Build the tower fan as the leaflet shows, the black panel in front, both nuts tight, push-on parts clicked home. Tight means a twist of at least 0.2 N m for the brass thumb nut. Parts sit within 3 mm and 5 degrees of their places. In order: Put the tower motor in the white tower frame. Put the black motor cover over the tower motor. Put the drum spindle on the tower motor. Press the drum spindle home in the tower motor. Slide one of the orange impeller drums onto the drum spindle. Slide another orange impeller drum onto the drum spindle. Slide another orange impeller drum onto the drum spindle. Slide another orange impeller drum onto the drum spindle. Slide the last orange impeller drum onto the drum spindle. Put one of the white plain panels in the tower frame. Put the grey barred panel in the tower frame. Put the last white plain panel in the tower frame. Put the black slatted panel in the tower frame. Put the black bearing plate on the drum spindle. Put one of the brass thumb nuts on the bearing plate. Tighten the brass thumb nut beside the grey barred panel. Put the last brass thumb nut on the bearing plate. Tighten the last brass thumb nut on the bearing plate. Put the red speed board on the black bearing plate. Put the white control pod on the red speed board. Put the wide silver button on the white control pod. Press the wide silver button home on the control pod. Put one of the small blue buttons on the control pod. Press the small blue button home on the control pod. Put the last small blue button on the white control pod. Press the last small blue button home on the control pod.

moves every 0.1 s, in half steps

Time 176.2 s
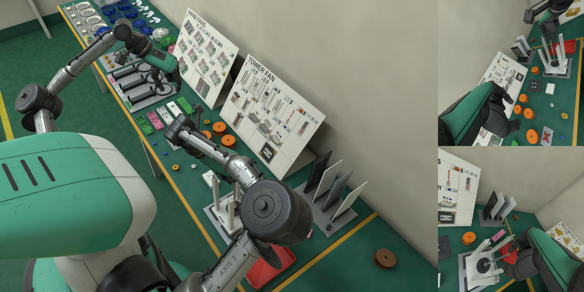C552 R499681364505600499598495479012t515527625i515566626m506543574r490540566l479539559e517613302 L451663436499600500401499513021t515478624i515427625m506457574r491460565l479461559e361650409

hold
hold
R500500497
R500502494
R496502492
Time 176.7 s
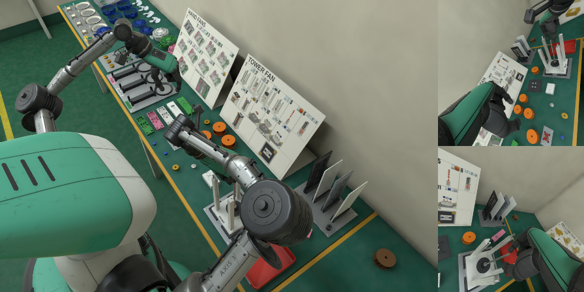C552 R498682364505600499598495479012t515527625i515566626m506543574r490540566l479539559e517613302 L451663436499600500401499513021t515478624i515427625m506457574r491460565l479461559e361650409

R496504489
R496504489
R496506492
R498508496
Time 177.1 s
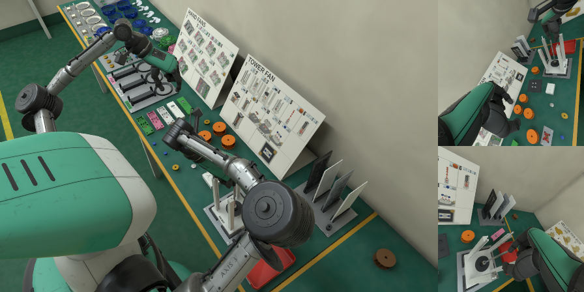C552 R498683362505600499598495479012t515527625i515566626m506543574r490540566l479539559e517613301 L451663436499600500401499513021t515478624i515427625m506457574r491460565l479461559e361650409

R501510498
R498510499
R497508497
R497510497499500502500i500501500
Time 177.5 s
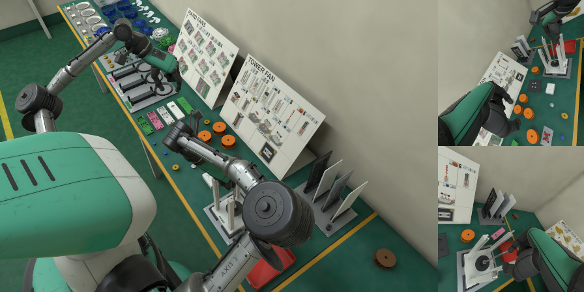C552 R497684361506600499598494479012t515527625i515565625m506543574r490540566l479539559e518614302 L451663436499600500401500513021t515478624i515427625m506457574r491460565l479461559e361650409

R497514497
R498518499i500503500
R500522500
R500500500499500502500i499505501
